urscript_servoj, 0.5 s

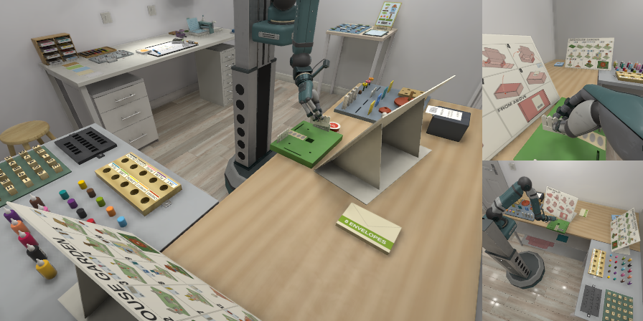R joints 45 54 126 -54 55, 452 -341 905, 66 3 -75, 7 -100 2, 0, tips 14 39 125, 24 54 126, 6 55 126. Torso joints 749. Base. Camera 765 -1155 1357, -51 60 -62, 77 64 -2
servoj([0.7853, 0.9342, 2.2050, -0.9406, 0.9600])
rq_move(254)
set_thumb([0.014, 0.039, 0.125])
set_index([0.024, 0.054, 0.126])
set_middle([0.006, 0.055, 0.126])
set_torso([0.749])
set_base([0.000, 0.000, 0.0000])

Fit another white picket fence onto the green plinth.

servoj([0.9522, 1.0354, 1.9338, -0.7795, 0.9624])
rq_move(255)
set_thumb([0.014, 0.046, 0.123])
set_index([0.023, 0.052, 0.125])
set_middle([0.006, 0.051, 0.124])
set_base([0.000, 0.000, -0.0002])
